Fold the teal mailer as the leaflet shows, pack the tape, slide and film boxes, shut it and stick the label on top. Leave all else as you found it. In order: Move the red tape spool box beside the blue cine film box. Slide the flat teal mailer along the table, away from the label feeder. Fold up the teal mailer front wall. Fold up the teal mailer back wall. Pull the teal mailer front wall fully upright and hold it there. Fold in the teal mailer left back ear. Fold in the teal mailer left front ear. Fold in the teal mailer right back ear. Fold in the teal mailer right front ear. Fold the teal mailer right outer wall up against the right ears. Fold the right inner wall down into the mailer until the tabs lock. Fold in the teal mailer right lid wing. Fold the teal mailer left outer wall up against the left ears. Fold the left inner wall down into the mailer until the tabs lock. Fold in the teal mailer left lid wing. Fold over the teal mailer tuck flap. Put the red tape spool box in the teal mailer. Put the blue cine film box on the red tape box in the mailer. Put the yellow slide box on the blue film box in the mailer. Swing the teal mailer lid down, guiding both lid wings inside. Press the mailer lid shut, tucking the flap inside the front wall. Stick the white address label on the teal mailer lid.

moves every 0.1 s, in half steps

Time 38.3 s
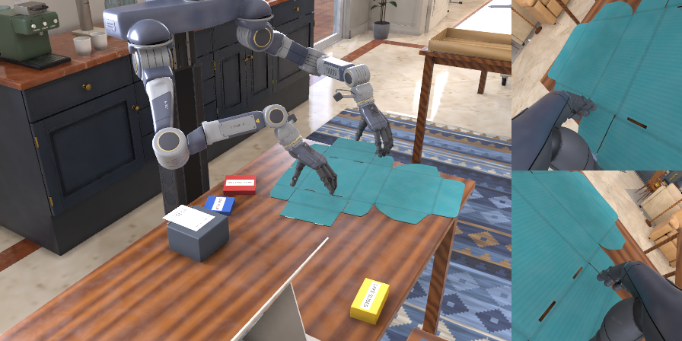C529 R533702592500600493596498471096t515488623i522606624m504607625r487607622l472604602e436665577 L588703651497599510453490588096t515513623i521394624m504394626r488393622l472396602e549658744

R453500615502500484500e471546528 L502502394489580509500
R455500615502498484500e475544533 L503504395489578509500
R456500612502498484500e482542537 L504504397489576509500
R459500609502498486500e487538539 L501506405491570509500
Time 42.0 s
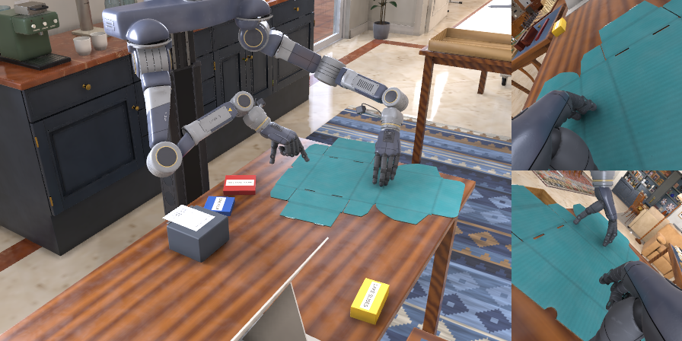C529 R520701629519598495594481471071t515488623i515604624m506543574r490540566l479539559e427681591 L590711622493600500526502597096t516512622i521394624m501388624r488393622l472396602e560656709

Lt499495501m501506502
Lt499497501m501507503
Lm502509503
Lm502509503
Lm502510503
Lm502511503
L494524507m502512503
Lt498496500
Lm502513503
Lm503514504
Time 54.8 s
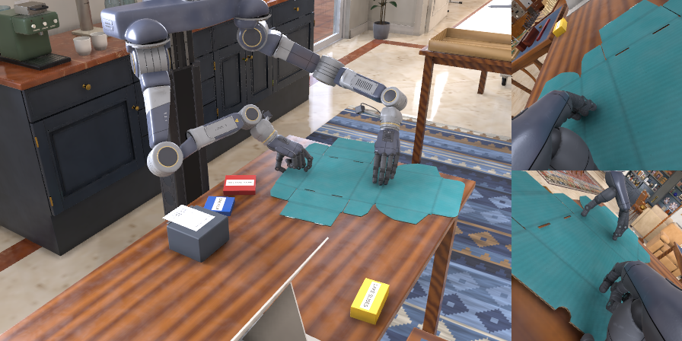C529 R525712629518598495594482472040t515508613i515582613m506543574r490540566l479539559e428682593 L590711622494600499525503597096t517509623i521394624m503392625r488393622l472396602e560656709

R511498491497500493500t501504501
R509484491496500486500t500506500 Lm501494500
R507470492494500483500t500507499e488500497 Lt499499500
R509462491494502481500t499508498e491498495
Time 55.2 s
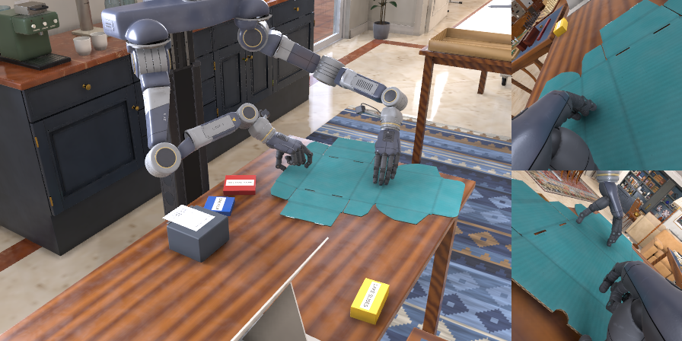C529 R525708628525597493593474473041t516507614i515582613m506543574r490540566l479539559e426682593 L590711622494600499525503597096t518509622i521394624m504393625r488393622l472396602e560656709

R511460491494502481500t499509498
R515454489495500480500 Lt499499500m500495501
R518446487495500480500t499508497 Lt499499500
R525436482494502483500t499508497e517490490 Lm501496501
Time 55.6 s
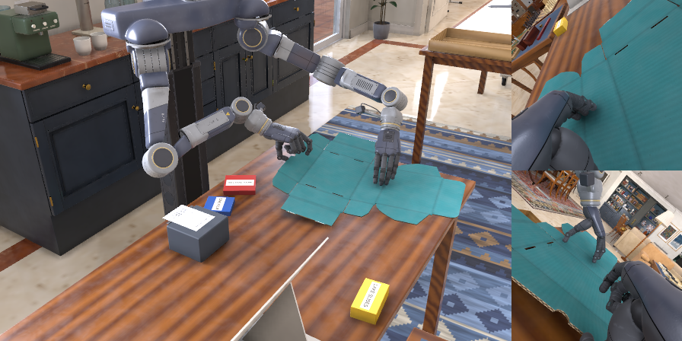C529 R527697628537592490588461474038t515510613i515582613m506543574r490540566l479539559e425682592 L590711622494600499525503597096t517509622i521394624m503392625r488393622l472396602e560656709

R533432481495502485500t499508498e532484483 Lt499499500
R540432477495500489500t499507498
R548436474497500493500 Lm502497501
R555440471 Lm502498501
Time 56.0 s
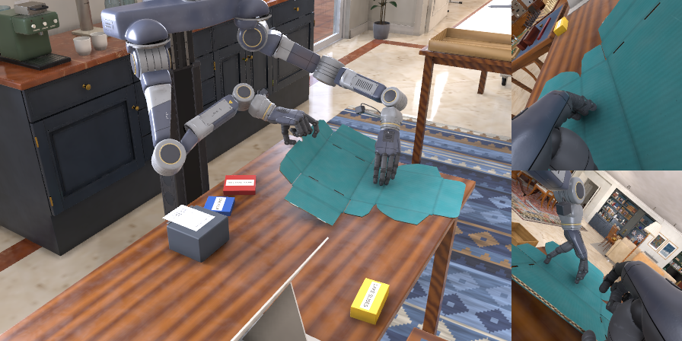C529 R533682625544589487585454475035t515512611i515582613m506543574r490540566l479539559e433678589 L590711622494600499524503597096t516509622i521394624m503392625r488393622l472396602e560656709

R558444469t500506500e559458475 Lt499499500m503498501
R562450467t500504501e556452474
R564456467e553454481 Lm502499501
R564462467t500503501e546458486 Lt497499501m502499502
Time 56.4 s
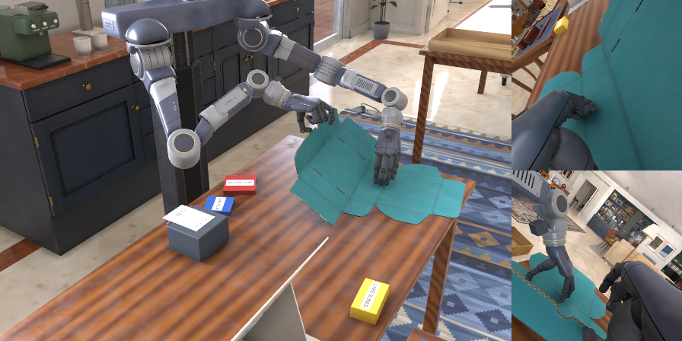C529 R545670619544589487585454475034t515514611i515582613m506543574r490540566l479539559e445668584 L590711622494600499524503597096t517509622i521394624m504392625r488393622l472396602e560656709

R561470470t500502501e539464489 Lm502500502
R539484480t500501502e524478494
R517498490 Lt497498500
Rt500501501
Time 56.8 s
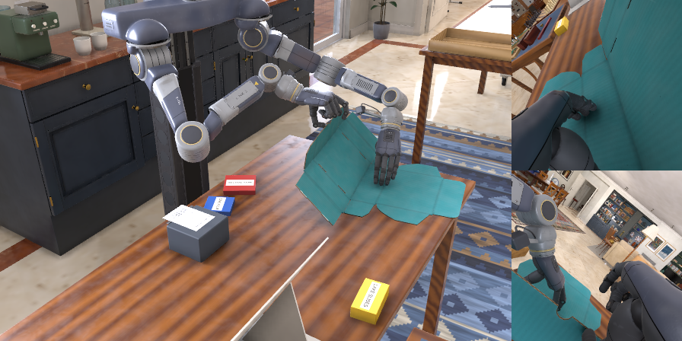C529 R552665616544589487585454475034t515513612i515582613m506543574r490540566l479539559e451663583 L590711622493600499524503597096t517510623i521394624m504393625r488393622l472396602e560656709

Rt500501501 Lt496498500
Rt499500501
Lm502500502
Rt499500500
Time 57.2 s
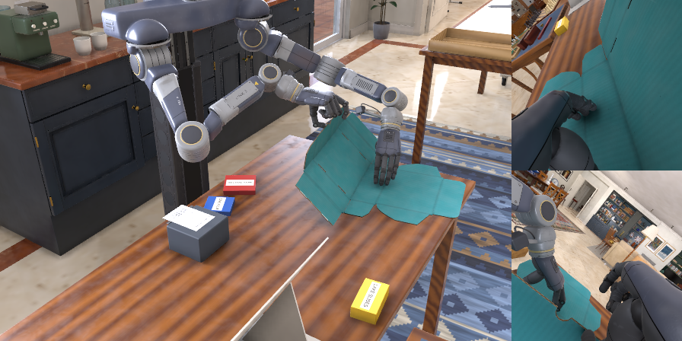C529 R552665616545588487585453475036t515512613i515582613m506543574r490540566l479539559e451663583 L590711622493600499524503597096t517510622i521394624m504393625r488393622l472396602e560656709

R505506496
Lt495498500
Rt499501500 Lm502501502
hold
Rt499501500
hold
Lt494498500
hold
Lm502502502
hold
hold
Lt493497500
Lm502502502
Rt498501500
hold
Lt493497500m502503502
hold
hold
Lt492497500
Lm503503503
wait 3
Lm502504503
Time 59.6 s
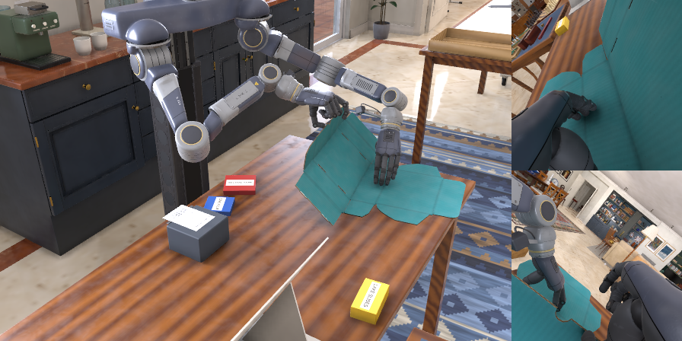C529 R552665616545588487585453475036t515511612i515582613m506543574r490540566l479539559e451664583 L590711622493600498524503597096t513510622i521394624m504393625r488393622l472396602e560656709

Lt495497500
hold
Lt496498500
Lt497498500m502504502
hold
Lt498498500
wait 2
Lt499498501
Rt498502500
hold
Lt500498500
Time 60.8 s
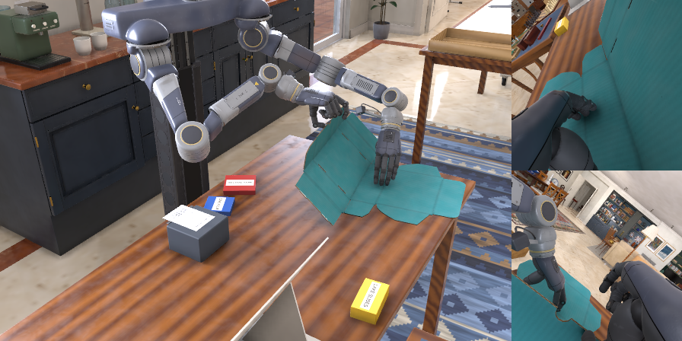C529 R552665616545588487585453475036t515512612i515582613m506543574r490540566l479539559e451664583 L590711621494600498524503597096t514510622i521394624m504394625r488393622l472396602e560656709

Lt500498500
Rt498501500
Lt500498501
Lt501498501
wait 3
Lt501498500
Lt502498500m501503503
Rt497501500
hold
hold
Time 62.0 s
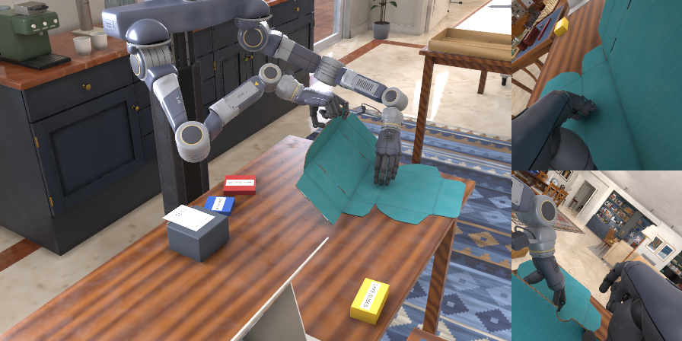C529 R553665616545588487585453475036t514512612i515582613m506543574r490540566l479539559e451664583 L591711622494600498525503597096t514509622i521394624m504393625r488393622l472396602e560656709

Lt502499501
R504504494
R517500488501500502500 Lt503499501
R530492480502500505500 Lm501504502
R539490476501500508500
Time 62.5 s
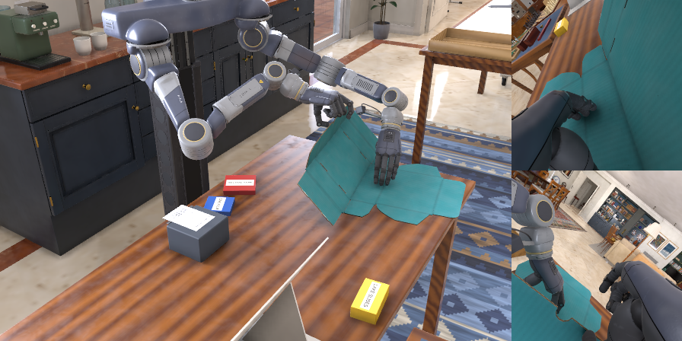C529 R556663614542590488586456474036t514512612i515582613m506543574r490540566l479539559e453661583 L591711621494600498525503597096t515510623i521394624m504394625r488393622l472396602e560656708

R541490475501500508500
R542490477501498508500
R541490479501498508500 Lt503498500
R509502491501500502500e505488496 Lm501503502
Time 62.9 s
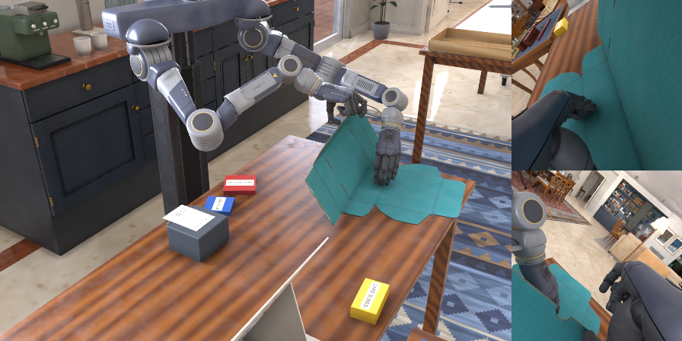C529 R564661610537592489589462474036t514512612i515582613m506543574r490540566l479539559e460655583 L591711621494600498525503597096t515510623i521394624m504394625r488393622l472396602e560656708

R468520512499500492500t498500500e473522493 Lt504498500
R438534524497500488500
R431540527497500488500 Lm500503503
R433546526497500488500
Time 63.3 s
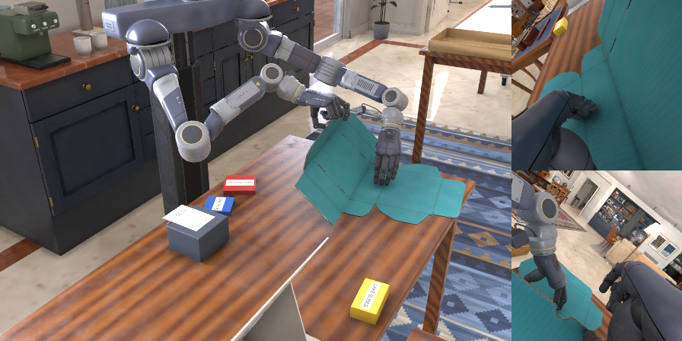C529 R551667616544589487585454475036t514512611i515582613m506543574r490540566l479539559e451663583 L591711621494600499525503597096t515510622i521394624m504393625r488393622l472396602e560656708

R436554524496500491500t499500501e434558514
R443562524498500495500e436550518 Lt504499501m500504503
R450568520e438548524 L492542506
R456570520e442544526 L492520506
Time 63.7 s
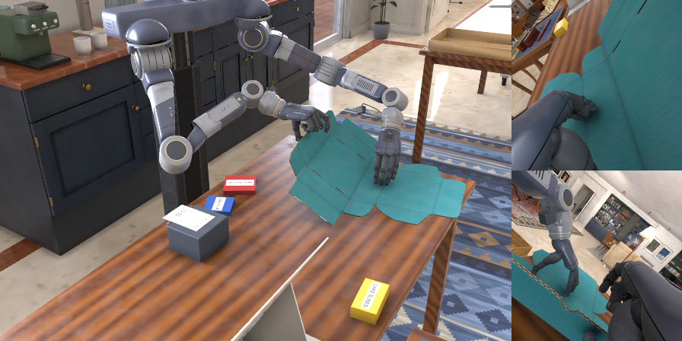C529 R539679621547587486584451475036t513511612i515582613m506543574r490540566l479539559e437675587 L590711621494600498525503597096t516510623i521394624m504394626r488393622l472396602e560656708

R460572518502500504500e444536526 L493492508512500503500m500503502
R464574516502500505500e448528526 L483466512t500501500
R464574516501500506500t501500500e453522523 L469446518506500499500t497503500
R468574517501500508500t502500500e466516517 L448456530503500497500m500498498
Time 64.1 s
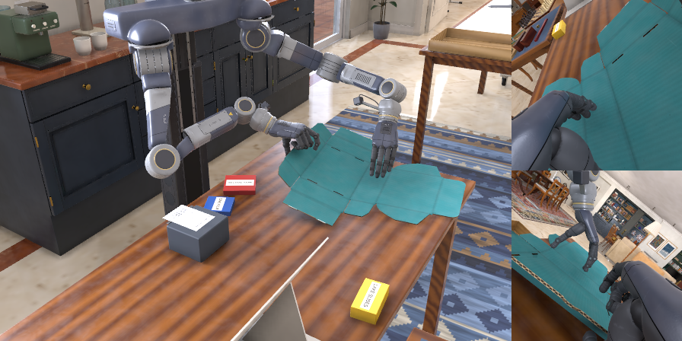C529 R532695624544589487585454475036t513512612i515582613m506543574r490540566l479539559e425682593 L586703624493600502525500597096t516512623i521394624m504397627r488393622l472396602e561654713

R477572513503500512500 L432482539500500496500m500497498
R489550505 L427504542500500496500e479518565
R496522500502500504500 L430512538498500496500e474518560
R497506499 L448528526499500498500
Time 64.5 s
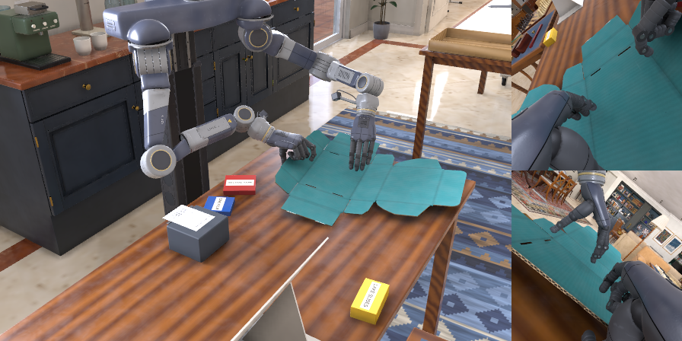C529 R530703625539591488587459474036t515512612i515582613m506543574r490540566l479539559e422684595 L571703633497600501525500597096t516512623i521394624m504394626r488393622l472396602e557657727

L473548512
L491550504500500500500
L498538501
L498528501
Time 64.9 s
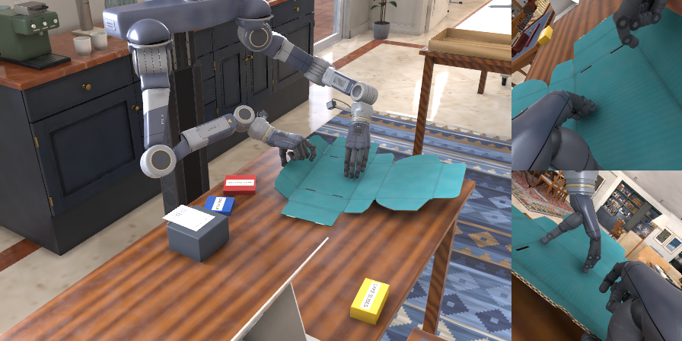C529 R530704625539591488588459474037t515511613i515582613m506543574r490540566l479539559e422684595 L569711633497600500525501597096t516512623i521394624m505394625r488393622l472396602e553662729

L499532503
L499538503
L499544503
L499546503m499499502
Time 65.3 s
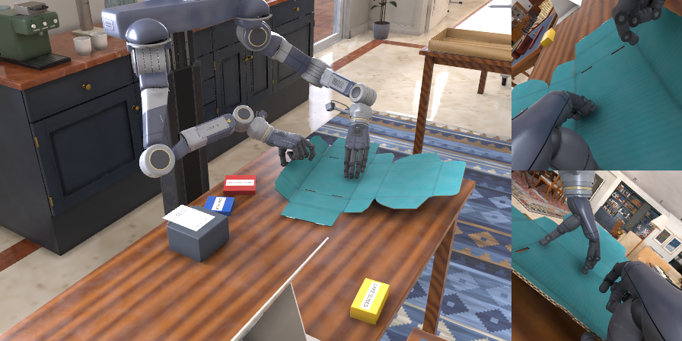C529 R529703626540591488587459474037t515511613i515582613m506543574r490540566l479539559e422684595 L569711633497600497525504597096t515514622i521394624m505395624r488393622l472396602e551664729

hold
Lt500497501m498498503
Rt500501499 Lm498497503
Lt500496501
Lm498496503
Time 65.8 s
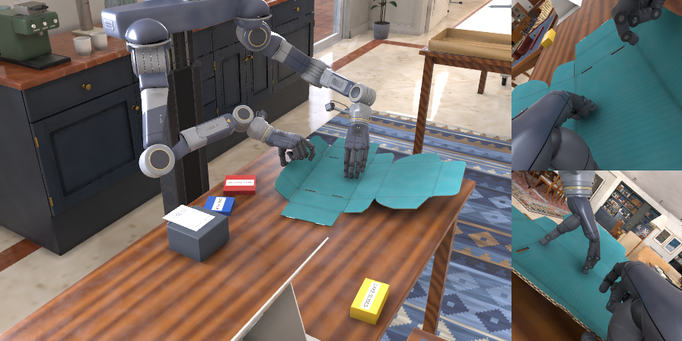C529 R529703626540591488587459474036t515511612i515582613m506543574r490540566l479539559e422684595 L569711633498600496525504597096t515515622i521394624m504395624r488393622l472396602e551664729

Lt500495502
R505502496
Lm498495503
Lt500494502
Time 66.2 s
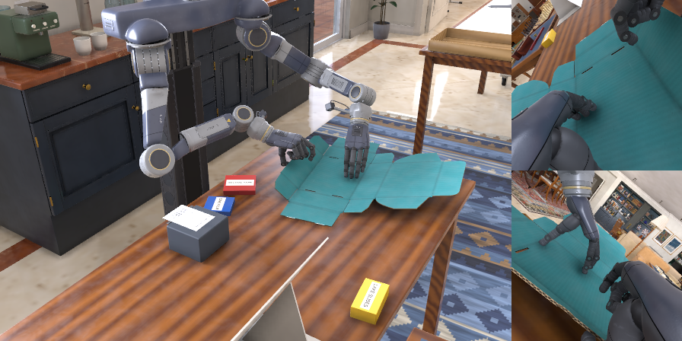C529 R529703626540591488587459474036t515511612i515582613m506543574r490540566l479539559e422684595 L569711633498600496525505597096t515514623i521394624m504395625r488393622l472396602e551664730

hold
hold
R507494486i501495494 Lm498495501
R512486477499500498500
